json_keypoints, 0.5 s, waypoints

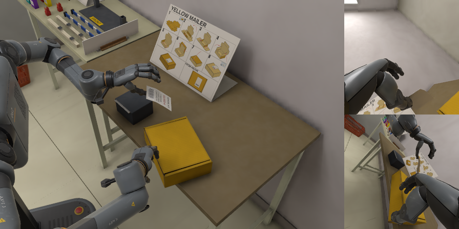R 479 -186 923, 30 11 -95, 28 94 20, 63, tips 17 7 123, 27 86 125, 6 86 124, -16 86 121. L 564 77 1050, 81 -16 -56, -55 11 -83, 64, tips 17 -6 123, 27 -86 125, 6 -86 124, -16 -86 121. Base. Camera 379 -810 1833, 20 67 -72, 96 -29 0
{"right": {"points": [443.1, -199.0, 1036.9, 467.6, -224.7, 915.0, 490.4, -146.8, 931.2], "thumb": [16.8, 6.9, 123.3], "index": [27.2, 86.3, 124.9], "middle": [5.6, 86.2, 124.5], "ring": [-16.1, 86.3, 121.1]}, "left": {"points": [467.0, 96.8, 1117.6, 541.3, 81.8, 1015.5, 587.5, 72.3, 1085.1], "thumb": [16.6, -5.7, 123.4], "index": [27.2, -86.3, 124.9], "middle": [5.6, -86.1, 124.4], "ring": [-16.1, -86.4, 120.9]}, "base": [0.0, 0.0, 0.000]}

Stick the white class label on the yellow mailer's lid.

{"right": {"points": [411.4, -141.7, 982.2, 435.7, -166.8, 860.2, 458.4, -89.0, 876.7], "thumb": [17.0, 6.9, 123.3], "index": [26.9, 86.5, 124.3], "middle": [5.6, 86.3, 124.3], "ring": [-16.0, 85.9, 121.1]}, "left": {"points": [467.2, 97.0, 1116.5, 541.4, 82.1, 1014.1, 588.0, 72.4, 1084.7], "thumb": [17.6, -4.7, 124.4], "index": [26.9, -86.5, 124.9], "middle": [5.6, -86.2, 124.4], "ring": [-16.0, -86.6, 120.9]}}
